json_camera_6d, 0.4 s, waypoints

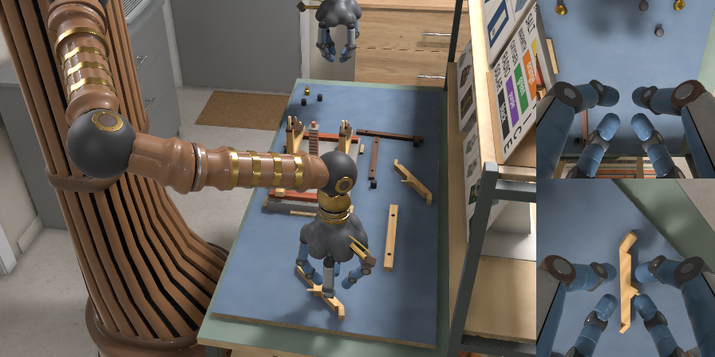R 136 214 1286, 5 79 61, -97 -10 21, 37, tips 0 -28 179, 28 0 179, 0 28 179, -28 0 179. L 210 -375 1833, 5 79 61, -53 -49 69, 27, tips 0 24 179, 24 0 179, 0 -23 179, -23 0 179. Base. Camera 1052, -5 -79 -61
{"right": {"position": [0.136, 0.214, 1.286], "rotation": [-0.230, 0.603, -0.764, -0.972, -0.103, 0.212], "gripper": 0.037, "thumb": [0.000, -0.028, 0.179], "index": [0.028, 0.000, 0.179], "middle": [0.000, 0.028, 0.179], "ring": [-0.028, 0.000, 0.179]}, "left": {"position": [0.210, -0.375, 1.833], "rotation": [-0.844, 0.360, -0.399, -0.534, -0.491, 0.688], "gripper": 0.027, "thumb": [0.000, 0.024, 0.179], "index": [0.024, 0.000, 0.179], "middle": [0.000, -0.023, 0.179], "ring": [-0.023, 0.000, 0.179]}, "base": [0.000, 0.000, 0.000]}

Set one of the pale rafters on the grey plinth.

{"right": {"position": [0.139, 0.260, 1.324], "rotation": [-0.231, 0.603, -0.764, -0.972, -0.103, 0.212], "gripper": 0.036, "thumb": [0.000, -0.028, 0.179], "index": [0.028, 0.000, 0.179], "middle": [0.000, 0.028, 0.179], "ring": [-0.028, 0.000, 0.179]}, "left": {"position": [0.209, -0.375, 1.833], "rotation": [-0.844, 0.359, -0.399, -0.534, -0.490, 0.688], "gripper": 0.028, "thumb": [0.000, 0.024, 0.179], "index": [0.024, 0.000, 0.179], "middle": [0.000, -0.023, 0.179], "ring": [-0.023, 0.000, 0.179]}, "base": [0.000, 0.000, 0.000]}
